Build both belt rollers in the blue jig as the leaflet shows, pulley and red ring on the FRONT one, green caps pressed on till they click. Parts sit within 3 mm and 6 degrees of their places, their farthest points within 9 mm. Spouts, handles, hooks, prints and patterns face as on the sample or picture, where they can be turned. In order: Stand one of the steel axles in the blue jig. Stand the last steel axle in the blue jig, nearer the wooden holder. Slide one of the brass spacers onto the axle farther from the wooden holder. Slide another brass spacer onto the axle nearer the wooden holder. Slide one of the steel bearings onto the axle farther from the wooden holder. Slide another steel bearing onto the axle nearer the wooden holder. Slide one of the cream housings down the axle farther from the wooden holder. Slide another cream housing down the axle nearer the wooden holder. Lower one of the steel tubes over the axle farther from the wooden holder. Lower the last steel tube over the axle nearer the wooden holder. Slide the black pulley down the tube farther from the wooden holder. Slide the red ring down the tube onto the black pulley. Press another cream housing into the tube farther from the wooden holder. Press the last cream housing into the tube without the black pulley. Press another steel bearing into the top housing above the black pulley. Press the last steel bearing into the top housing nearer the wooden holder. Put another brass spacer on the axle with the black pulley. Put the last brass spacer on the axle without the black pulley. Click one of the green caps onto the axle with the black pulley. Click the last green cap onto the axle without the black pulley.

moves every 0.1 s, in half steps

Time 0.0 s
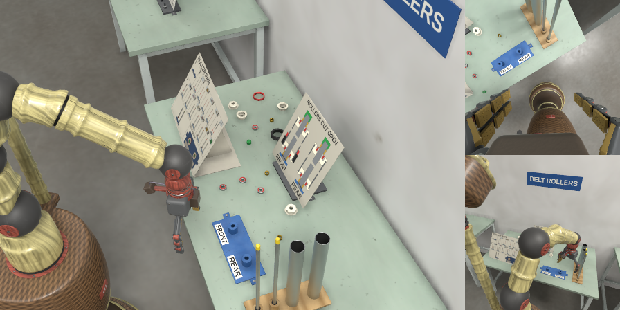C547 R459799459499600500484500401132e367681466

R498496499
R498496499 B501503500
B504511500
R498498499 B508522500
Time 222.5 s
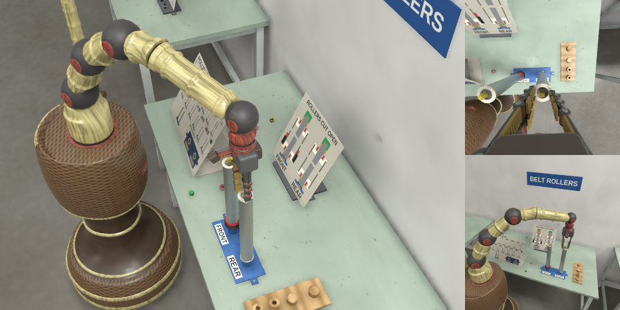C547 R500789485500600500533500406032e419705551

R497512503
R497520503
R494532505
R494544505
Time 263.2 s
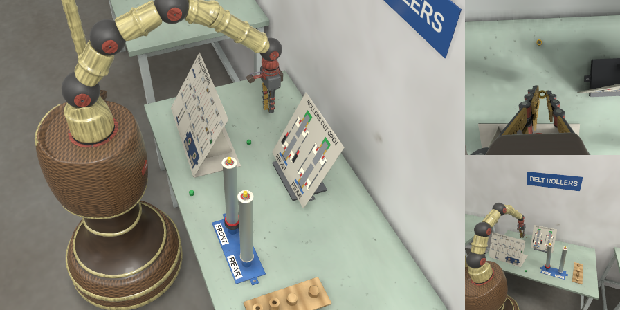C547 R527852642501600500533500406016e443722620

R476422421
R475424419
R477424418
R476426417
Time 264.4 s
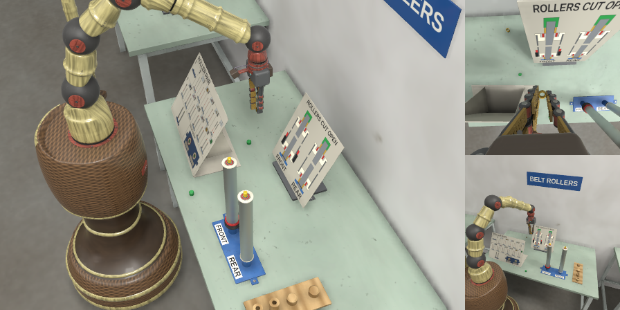C547 R513805591501600500533500405016e416694596

R478426416
R476428415
R475428413
R473432412
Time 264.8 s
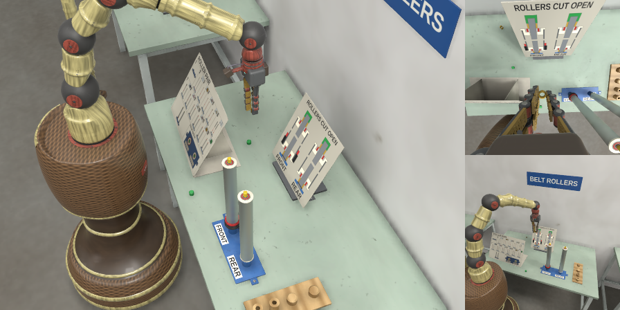C547 R508791573501600500533500405016e409690590

R475434411
R474438408
R473446404
R472454401
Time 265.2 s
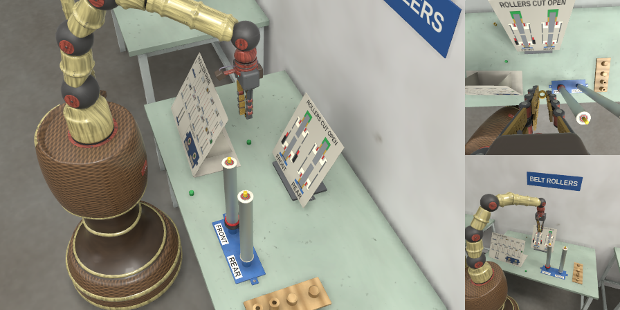C547 R504780557500600500533500405016e404688585

R471462399
R469474396
R469486396498500499500
R470508407
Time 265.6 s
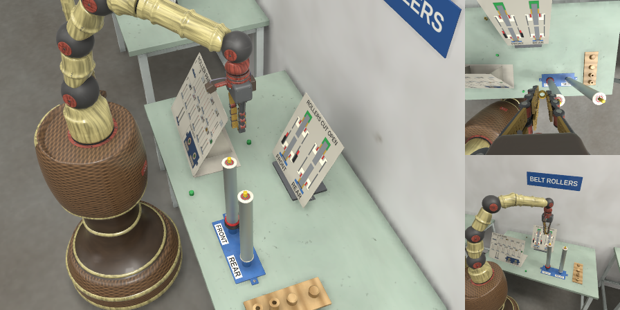C547 R497773532501600500533500405016e403688578

R474524421
R483528448
R491524476
R495512494
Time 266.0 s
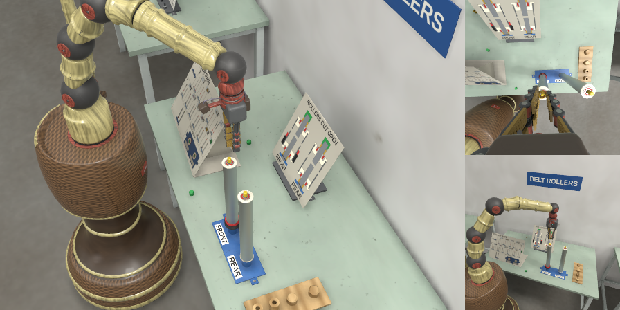C547 R493778519501600500533500405016e404690573

hold
hold
hold
hold
hold
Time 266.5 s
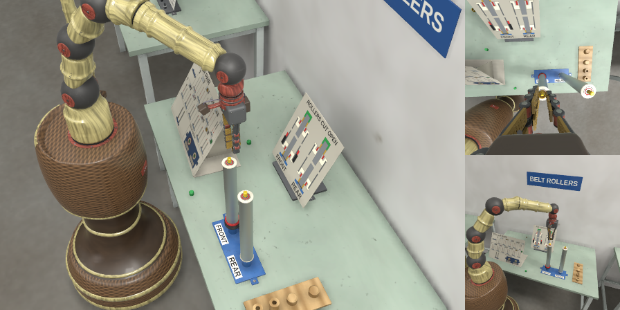C547 R493779519500600500533499405016e404690573

R499498504
R498498506
hold
hold
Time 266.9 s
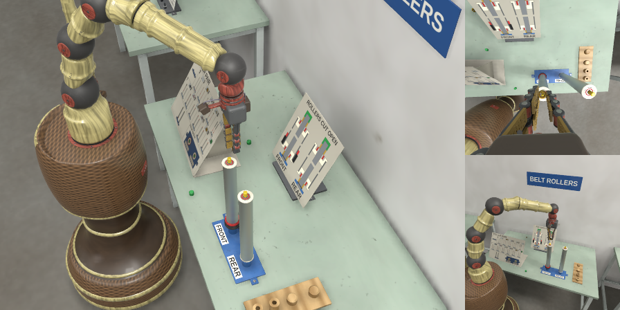C547 R493779520501600500533500405016e404690573

hold
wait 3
R492504500
R485510495
R477520493
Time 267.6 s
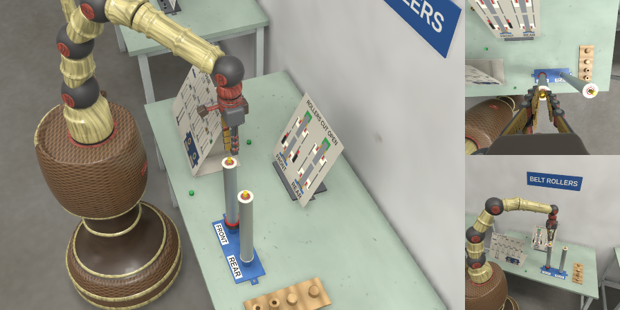C547 R492781519501600500533499405016e403690573

R473524492
R481522494
R492514498
R497518501
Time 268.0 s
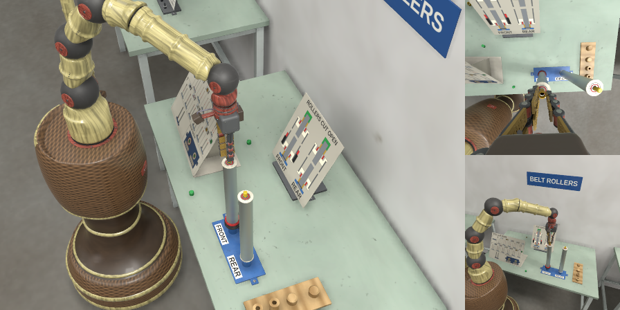C547 R489786518501600500533500405016e402690572

R497522501
R497522501
R497516501
R497508501
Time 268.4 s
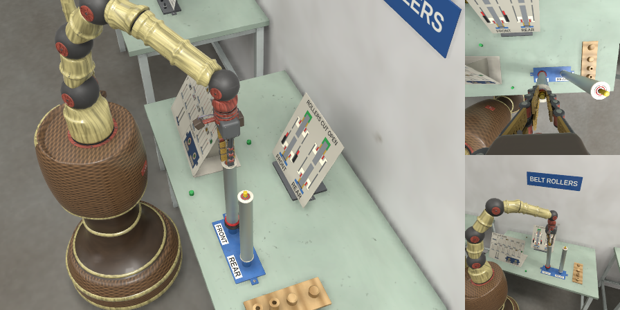C547 R489791518500600500533500406016e403690572

hold
hold
R497500501500500500512
hold
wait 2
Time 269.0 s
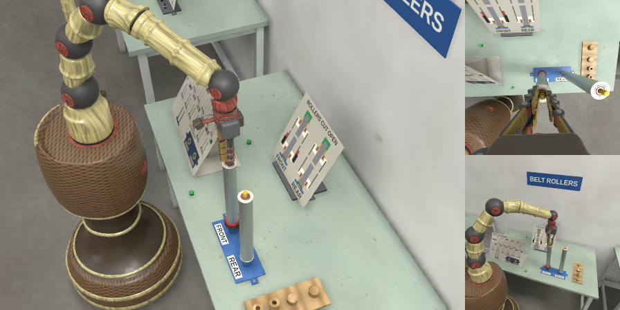C547 R489791518501600500533500406016e403691572

hold
hold
hold
hold
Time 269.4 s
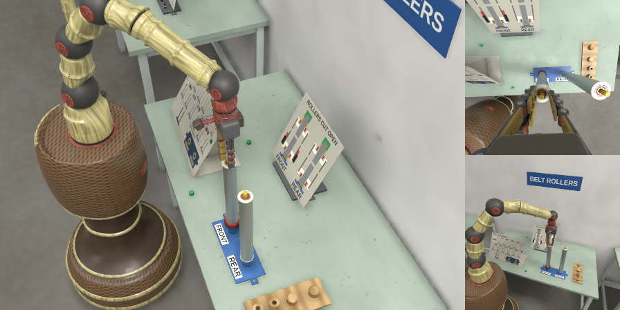C547 R489791518501600500533500406028e403691572

hold
hold
hold
hold
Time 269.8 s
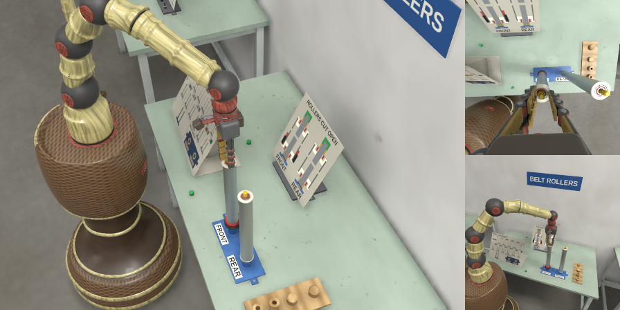C547 R489791518501600500533500406028e403691572

hold
hold
R497494503
R499484504
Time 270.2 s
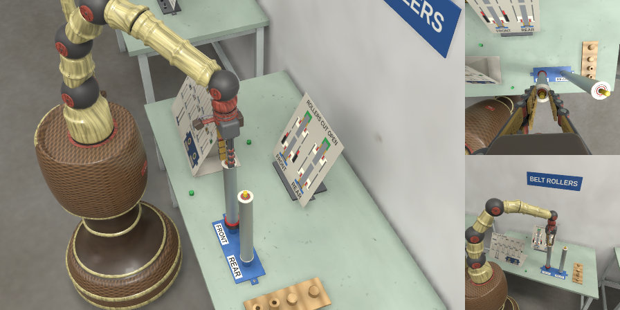C547 R488791518501600500533500406028e403690572

R499468504
R504446514
R511430533500500500510
R523434562
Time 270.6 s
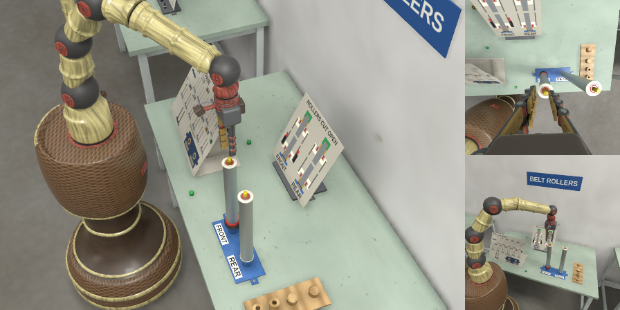C547 R490781521501600500533500405028e401689574

R532452587
R537476602
R538496606
R536514606
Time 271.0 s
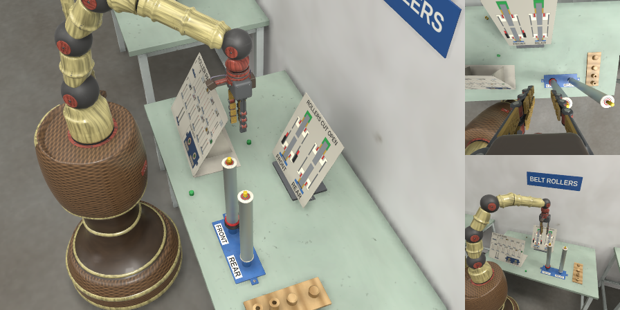C547 R499776544500600499533499405038e402687581

R533528602503500499500
R532538598503500497500
R533544596
R534548594504500495500
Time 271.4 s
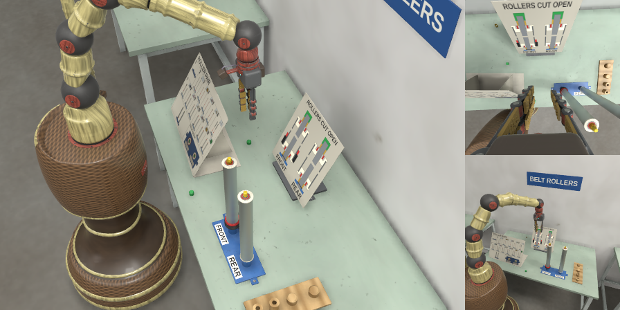C547 R507785565501600500533499405038e406688587

R532552594504500495500
R531554589
R532556587502500494500
R534560586
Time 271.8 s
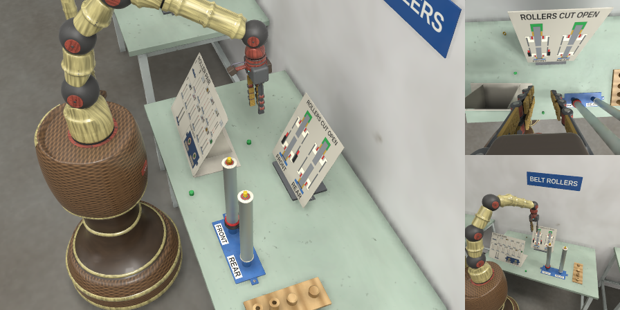C547 R514797584504600500532499405038e411691593

R532560585504500495500
R535560584
R535562582504500495500
R536564580
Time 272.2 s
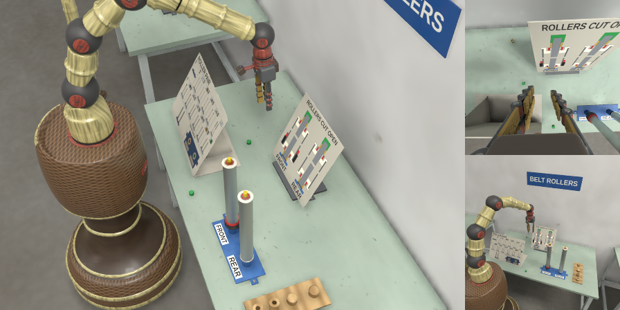C547 R522811603506600502532499405038e420697599

R536564578502500494500
R538564579502500494500
R541564578504500495500
R541564576504500495500
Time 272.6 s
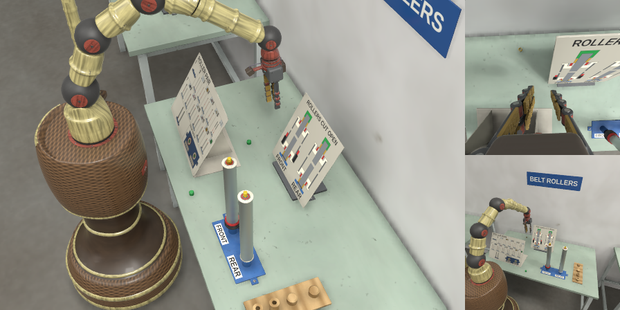C547 R531825620509600502532499405038e431705606

R545566572
R546566573502500494500
R547568571
R548568569502498494500
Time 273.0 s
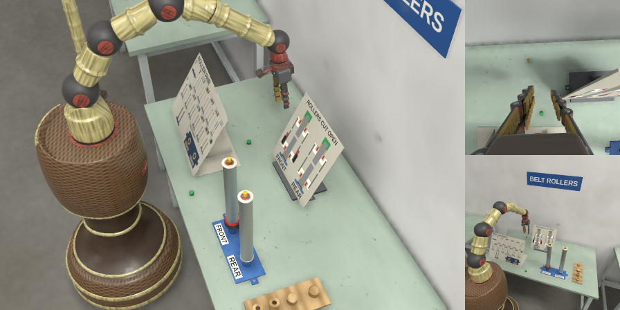C547 R540838635511599503532499405038e442717615

R551570566504500495500
R551570564504500495500
R553572558
R552576554
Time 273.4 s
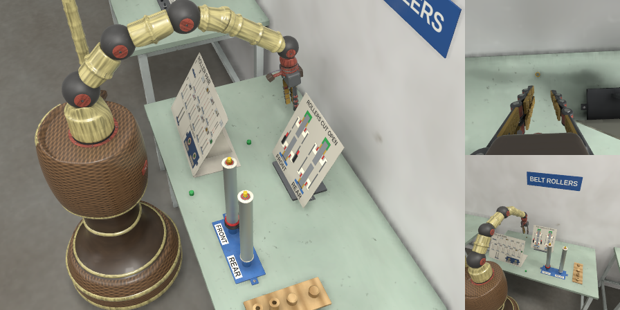C547 R552856650512599504532499405038e452734623

R548578546
R538570533
R528554519
R515530507
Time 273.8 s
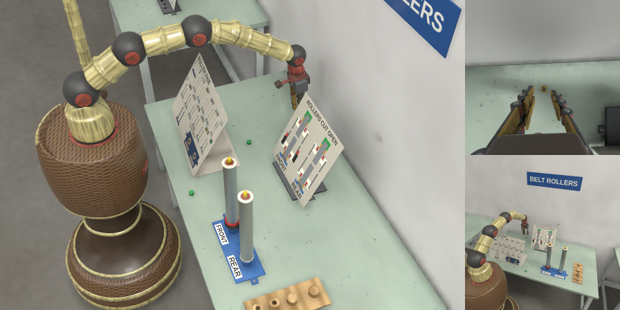C547 R560869657512599504533499405038e460752628

R504512499
hold
R499496496
hold
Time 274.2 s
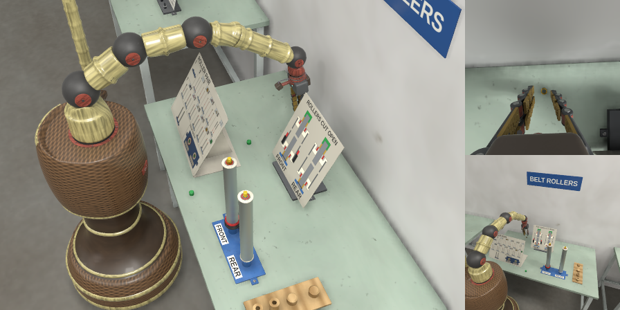C547 R561871658513599504532500405038e461754628

hold
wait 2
R497494497
R495494494
hold
